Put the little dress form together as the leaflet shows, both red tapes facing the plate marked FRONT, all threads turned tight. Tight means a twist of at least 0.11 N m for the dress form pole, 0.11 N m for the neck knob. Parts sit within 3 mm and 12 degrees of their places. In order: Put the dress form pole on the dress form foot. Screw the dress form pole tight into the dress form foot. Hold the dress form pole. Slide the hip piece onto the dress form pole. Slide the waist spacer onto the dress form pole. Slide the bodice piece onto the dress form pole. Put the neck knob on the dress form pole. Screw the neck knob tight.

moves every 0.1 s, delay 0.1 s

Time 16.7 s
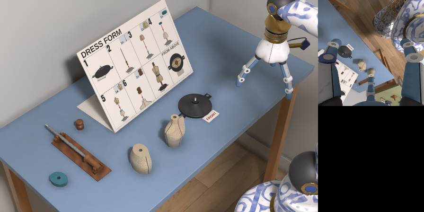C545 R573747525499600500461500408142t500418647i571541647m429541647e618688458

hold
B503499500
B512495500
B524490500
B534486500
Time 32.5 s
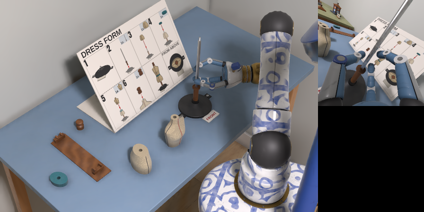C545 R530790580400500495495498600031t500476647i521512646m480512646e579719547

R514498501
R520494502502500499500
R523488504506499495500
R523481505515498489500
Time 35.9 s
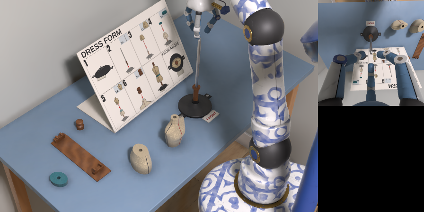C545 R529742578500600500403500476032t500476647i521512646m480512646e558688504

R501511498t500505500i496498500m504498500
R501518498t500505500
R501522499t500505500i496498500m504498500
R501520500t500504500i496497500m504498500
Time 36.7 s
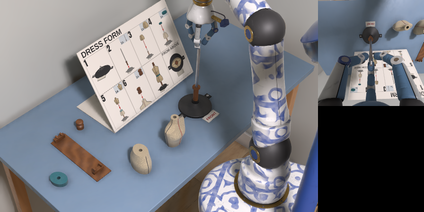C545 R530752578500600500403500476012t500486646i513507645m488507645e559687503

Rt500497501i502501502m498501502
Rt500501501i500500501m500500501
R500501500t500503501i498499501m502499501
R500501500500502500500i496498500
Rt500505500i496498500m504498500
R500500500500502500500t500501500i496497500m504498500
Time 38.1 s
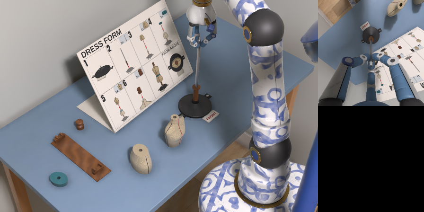C545 R530753578500600500412500547005t500490647i509505646m491506646e558687502

R500500500500553500500t500512494i486493492m512491492
R500500500500553500500t500512494i486493492m513491492
R500499500500553500500
R500499500500553500500i486493491
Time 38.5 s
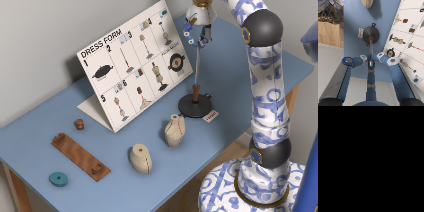C545 R530753578500600500461500592004t500490646i509505646m491506646e557687502

R500499500500553500500
R500499500500553500500
R500499500500553500500
R500499500500554500500
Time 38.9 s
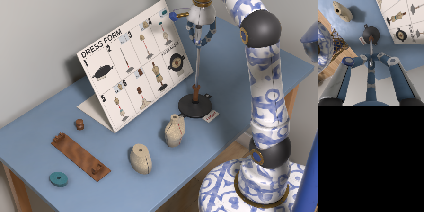C545 R530753578500600500545500590004t500490646i509505646m491506646e556688502

R500499500500553499500m512490491
R500499500500553499500
R500499500501553500500
R500499500501553500500
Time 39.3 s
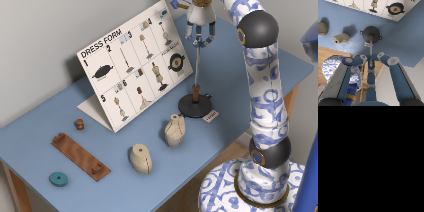C545 R530753578500600500595500533004t500490646i509505646m491506646e554688501

R500499500500553500500
R500499500500553500500
R500499499500553499500
R500499499500553499500
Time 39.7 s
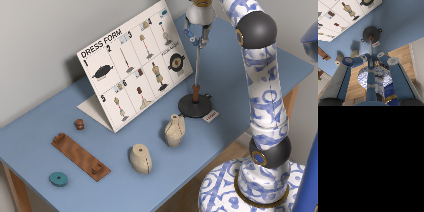C545 R530753578500600500591500458004t500490646i509505646m491506646e553688501

R500499500501553500500
R500499500501550500500e501500499
R500499499500532500500
hold
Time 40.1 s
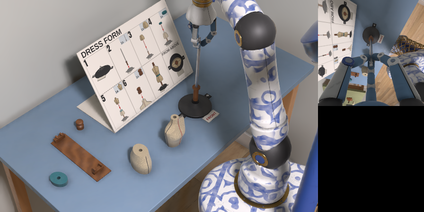C545 R530753578500600500546500411004t500490646i509505646m491506646e553688500

R500499499500502500500
R500499500i485494491m511490492
hold
R500499500500498500500t500509495i489495493m509492494
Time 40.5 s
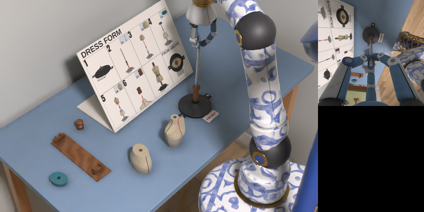C545 R530753578500600500545500411004t500490646i509505646m491505646e553688500

R500499499500488500500t500503498i496498498m503497498
R500499499500476500500t500499500i501500500m500501500
R500499500500461500500t500499500i501500500m499501500
R500499500500450500500t500499500i502500500m499502500
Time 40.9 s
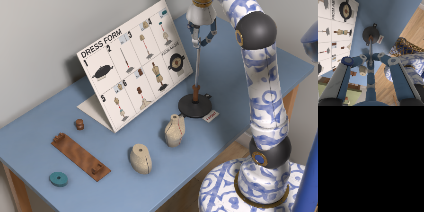C545 R530753578500600500572500430008t500488647i511506647m490506646e553688500

R500500500500444500500t500498500i502500500m498502500
R500500500499443500500t500498500i502501500
R500500500499443500500m499500500
R500500500500443500500t500498500
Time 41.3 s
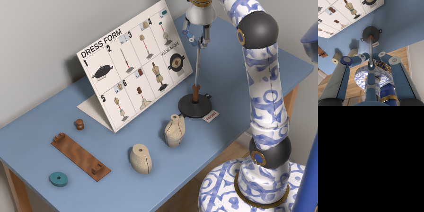C545 R530753578500600500600500494012t500486647i513507647m488508646e554688501

R500500500500443500500m499500500
R500500500500442500500
R500500500500442500500
R500499500499443501500
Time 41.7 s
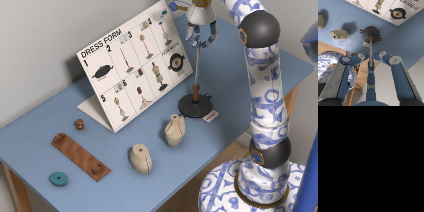C545 R530753578500600501571499570014t500485647i513507647m487507646e555688501

R501499500499444500500
R500500500500443500500
R500500500500443501500
R500500500500443500500
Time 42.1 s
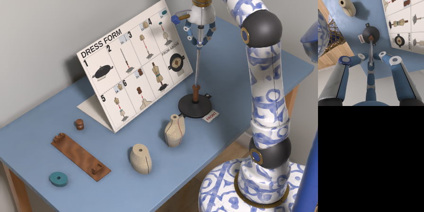C545 R530753578500600501497499600014t500485647i513507647m487507646e556688502

R500500500500443500500
R500500500499443500500
R500500500499442500500
R500500500500443500500
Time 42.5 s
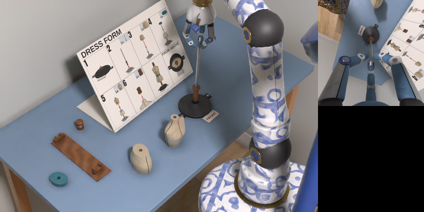C545 R530753578500600500424500565014t500485647i513507647m487507646e557688502

R500500500500443500500
R500500500500444500500
R500500500500443500500
R500499500500443501500
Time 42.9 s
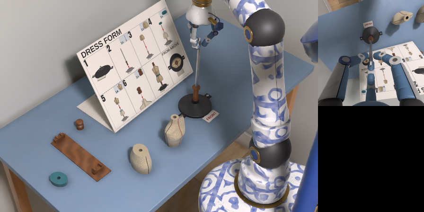C545 R530753578500600500401500488014t500485647i513507647m487507646e558688503

R500500500500443501500
R500500500500443500500
R500500500500443500500
R500500500500443500500
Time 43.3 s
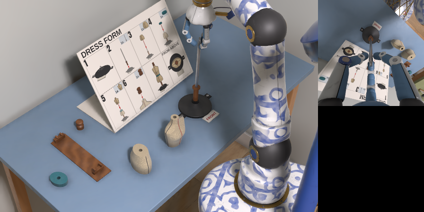C545 R530753578500600500442500418014t500485647i513507647m487507646e559687503

R500500500500443500500
R500499500500447500500
R500499500500466501500
hold
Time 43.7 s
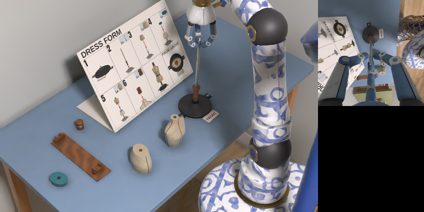C545 R530753578500600500518500402014t500485647i513507647m487507646e560688504

R500500500500498500500
hold
Rt500503500i497499500m502499500
R500500500500501500500t500506500i496498500m504498500
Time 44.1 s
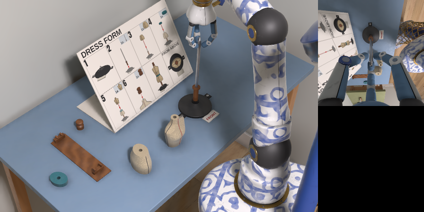C545 R530753578500600500520500402013t500485647i513507647m487507646e560688504

R500500500500502500500i496498500
R500500500500503500500t500506500i495497500m504498500
Rt500502499i498499499m501499500
R500500499500502500500t500506496i493496495m506496496
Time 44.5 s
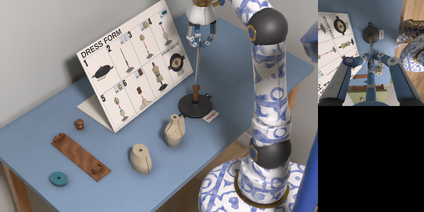C545 R530753578500600500518500402007t500489648i510506648m490506647e560688504

R500500499500504500500t500511493i487492491m512493492
R500500500500512500500t500513493i485491490m514492491
R500499500500523500500
R500499500500538500500
